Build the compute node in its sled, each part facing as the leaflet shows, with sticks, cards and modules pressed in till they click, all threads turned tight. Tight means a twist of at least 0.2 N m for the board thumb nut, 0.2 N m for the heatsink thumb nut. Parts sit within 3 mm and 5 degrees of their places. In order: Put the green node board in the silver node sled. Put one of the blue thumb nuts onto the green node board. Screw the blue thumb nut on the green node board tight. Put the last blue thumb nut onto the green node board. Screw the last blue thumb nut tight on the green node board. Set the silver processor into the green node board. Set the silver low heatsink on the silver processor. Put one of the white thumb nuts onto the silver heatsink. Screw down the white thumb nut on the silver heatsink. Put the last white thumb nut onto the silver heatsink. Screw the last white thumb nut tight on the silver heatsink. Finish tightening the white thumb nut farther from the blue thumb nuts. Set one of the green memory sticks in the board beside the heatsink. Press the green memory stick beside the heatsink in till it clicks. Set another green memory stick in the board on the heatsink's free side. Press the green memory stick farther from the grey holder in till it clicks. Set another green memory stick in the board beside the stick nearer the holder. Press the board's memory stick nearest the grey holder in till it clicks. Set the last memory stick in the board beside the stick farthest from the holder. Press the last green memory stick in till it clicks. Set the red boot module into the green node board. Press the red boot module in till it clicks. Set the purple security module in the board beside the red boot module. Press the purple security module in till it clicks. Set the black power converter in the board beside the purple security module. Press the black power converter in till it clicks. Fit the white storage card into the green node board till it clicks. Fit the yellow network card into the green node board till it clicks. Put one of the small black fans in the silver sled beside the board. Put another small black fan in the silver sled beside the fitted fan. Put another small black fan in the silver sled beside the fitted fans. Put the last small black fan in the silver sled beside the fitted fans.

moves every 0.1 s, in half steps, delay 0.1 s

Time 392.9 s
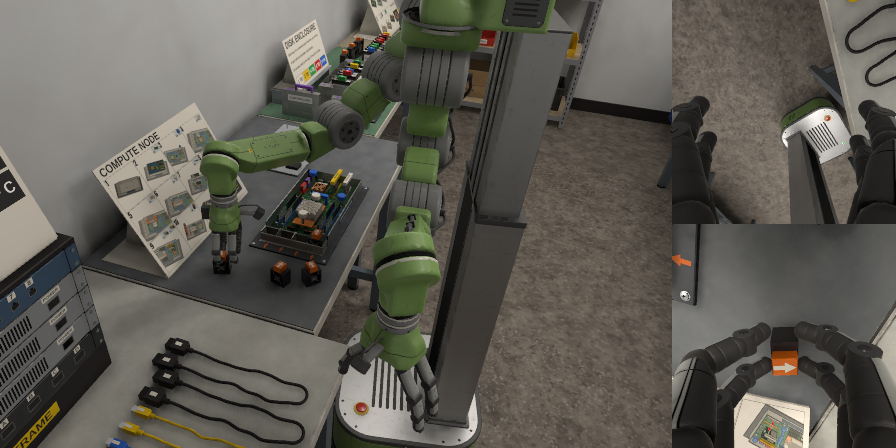C535 R443698506499600500500500400018t518482646i518516646m482519646r482482647e507631550 L526667388500600500426500568126t518574647i518426647m482426647r482574647e541629459

Rt500522489i500469481m500463479r500537478
R501488503t500491505i500515507m500499501r500499501
R501478503i500517507
R503474503t500491504
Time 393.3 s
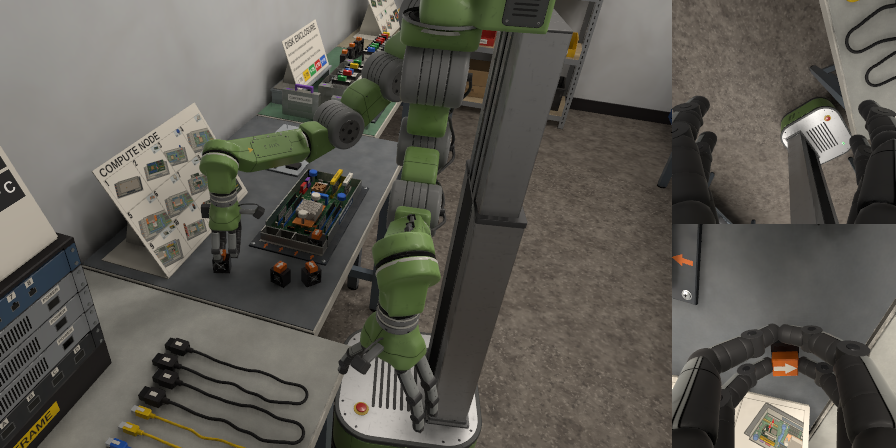C535 R443697506499600500500500400000t518489644i518505642m482519646r482482647e507631550 L526667388500600500426500568126t518574647i518426647m482426647r482574647e541629459

R504476502m500497500
hold
R502494501m500496500r500502499
Rt500501500i500500501m500496499
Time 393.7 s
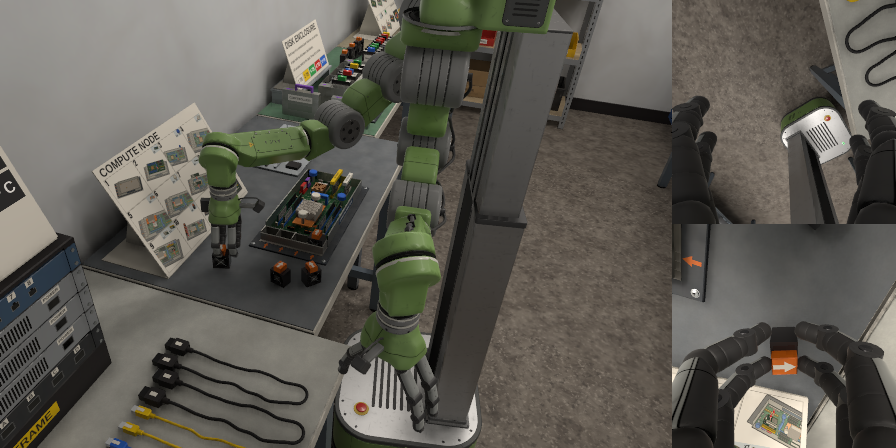C535 R443693506499600500500500400020t518482647i518518646m482519648r482481648e507631550 L526667388500600500426500568126t518574647i518426647m482426647r482574647e541629459

hold
Ri500499500r500503499
Rm500496499
Rm500496498r500504498
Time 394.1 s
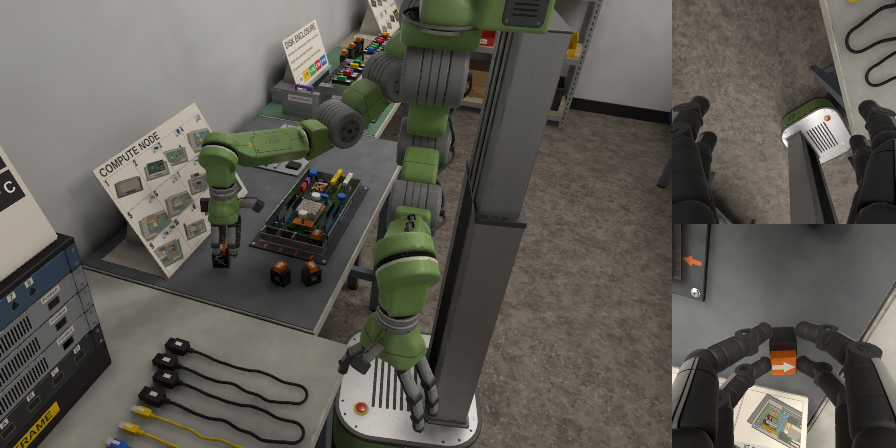C535 R443693506499600500500500400019t518483647i518518647m482518647r482480647e507631550 L526667388500600500426500568126t518574647i518426647m482426647r482574647e541629459

R503496503r500505498
hold
Rr500505498
Rr500506499
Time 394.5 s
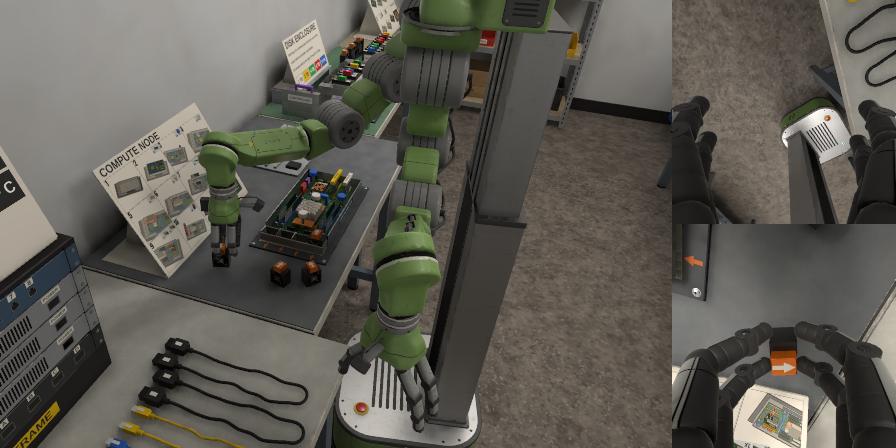C535 R443693506499600500500500400019t518483647i518517647m482518647r482481647e507631550 L526667388500600500426500568126t518574647i518426647m482426647r482574647e541629459

Rm500495499
Rr500506499
Rr500506498
R504488502m500494498r500506498
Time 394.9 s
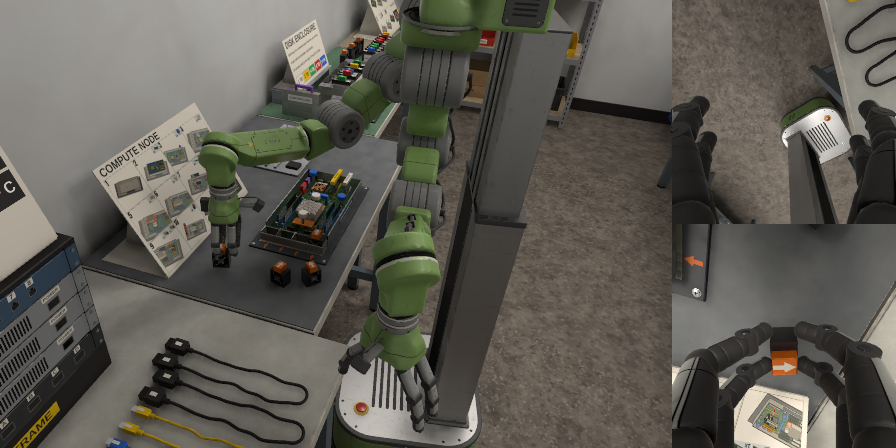C535 R443693506499600500500500400019t518483647i518517647m482519647r482481647e507631550 L526667388500600500426500568126t518574647i518426647m482426647r482574647e541629459

R504472502
R505448504499492502500r500506498
R511424509500480500500r500507498
R521430516500460500500m500493498
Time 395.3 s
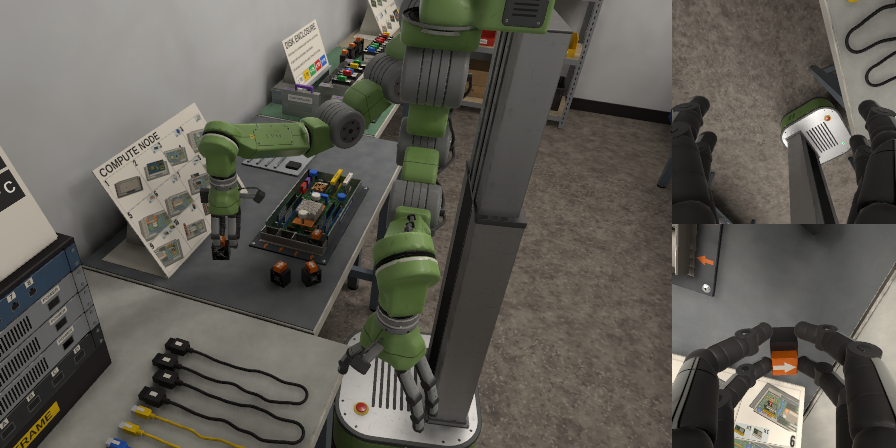C535 R443685507499600499505500400019t518483647i518517647m482519647r482481647e507631551 L526667388500600500426500568126t518574647i518426647m482426647r482574647e541629459

R532462523502436501500
R540490528503422499500
R542498529503420499500m500493497
R539500530503418499500r500508497
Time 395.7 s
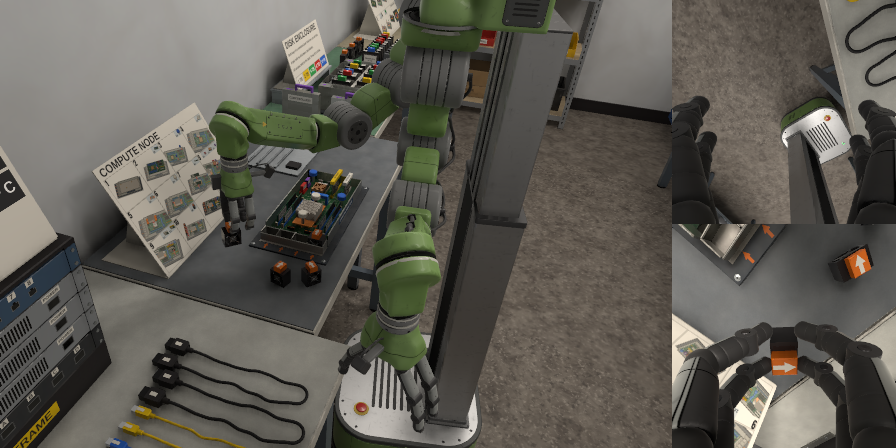C535 R451678512499600500557500418019t518483647i518517647m482519647r482481647e514634555 L526667388500600500426500568126t518574647i518426647m482426647r482574647e541629459

R540500528501418498500m500492497
R540498528501420498500
R540498528503420499500
R540500528503418499500
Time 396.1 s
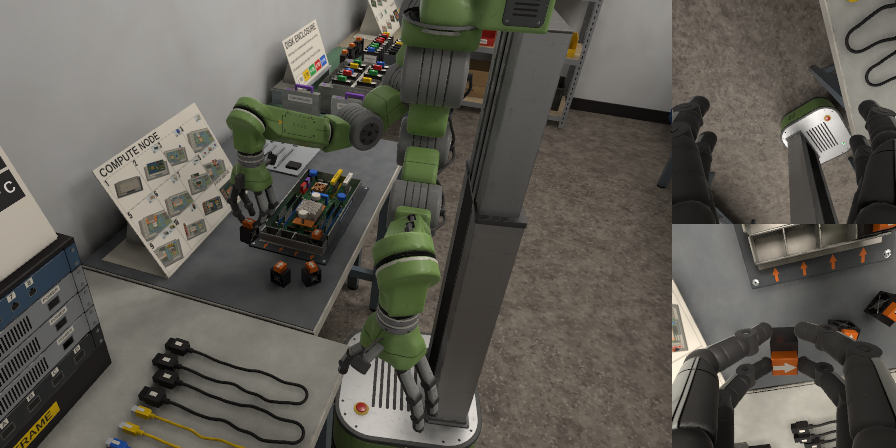C535 R458678518499600500591501458019t518483647i518517647m482519646r482482647e519636559 L526667388500600500426500568126t518574647i518426647m482426647r482574647e541629459

R540500528501418498500
R539498530500420500500m500491498
R540498528500420500500
R540500528501418498500r500508498
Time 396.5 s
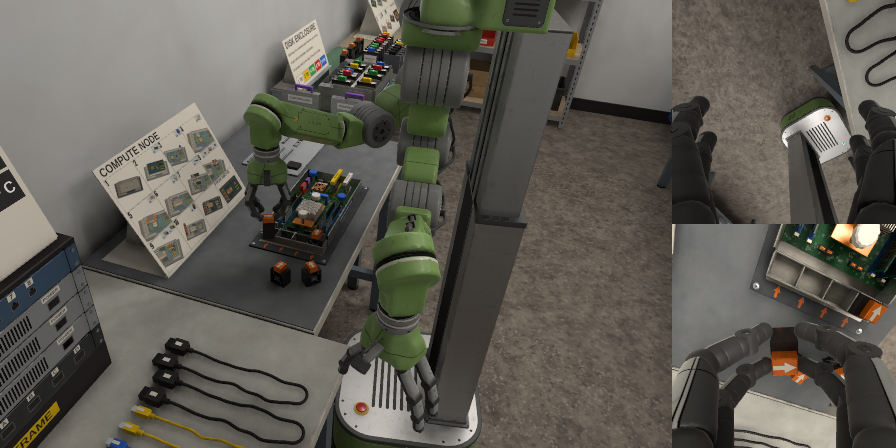C535 R467678524499600500598501518019t518483647i518517647m482519647r482482647e527637565 L526667388500600500426500568126t518574647i518426647m482426647r482574647e541629459

R540500528503418499500r500509497
R540500528502420501500
R540498528501420498500m500491497r500509497
R538510528501424498500
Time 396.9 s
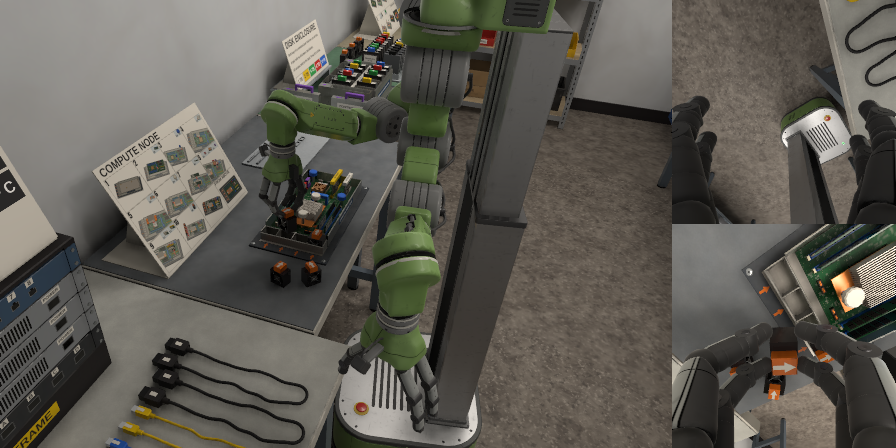C535 R475678530499600500570500571019t518483647i518517647m482518647r482482647e536636571 L526667388500600500426500568126t518574647i518426647m482426647r482574647e541629459

R533530523501432498500m500490497
R525542517501452498500r500510497
R511542509500478500500
R503532503500494500500m500490496
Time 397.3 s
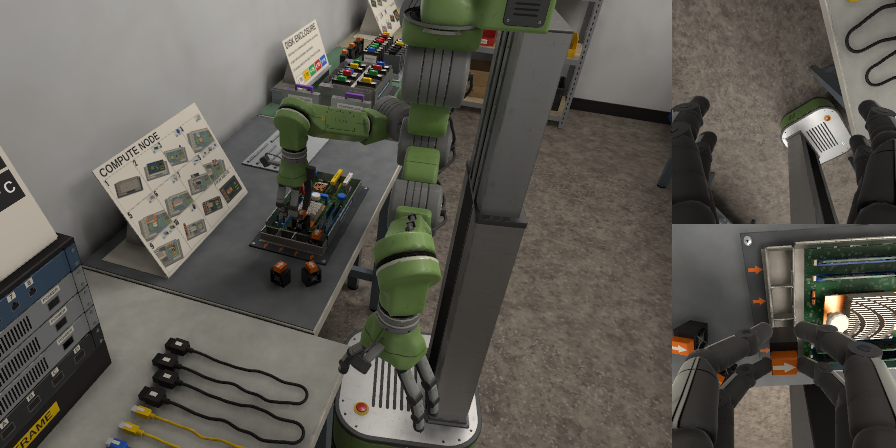C535 R481686534500600501533499594019t518483647i518517647m482518647r482482647e544638576 L526667388500600500426500568126t518574647i518426647m482426647r482574647e541629459

R502514501
hold
hold
Rr500511497
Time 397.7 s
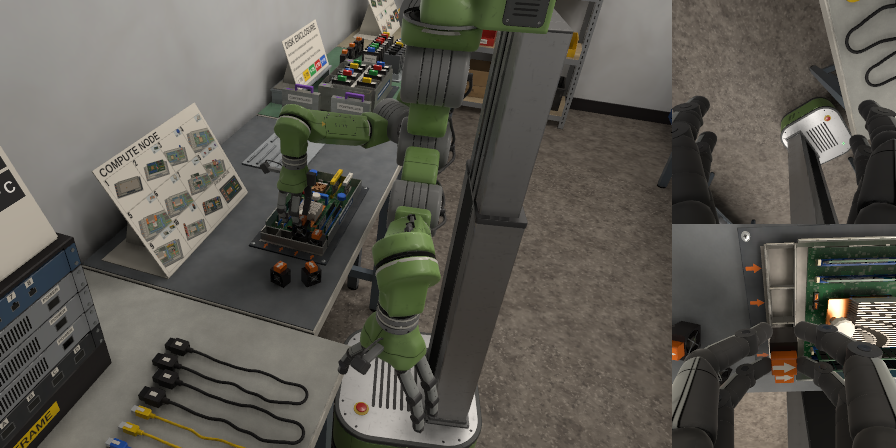C535 R481688534500600501533499595019t518483647i518517647m482518647r482481647e544639576 L526667388500600500426500568126t518574647i518426647m482426647r482574647e541629459

R501500503
R501508503
R502516501497500501500m500490497r500511496
R502518501
R501516503r500512496
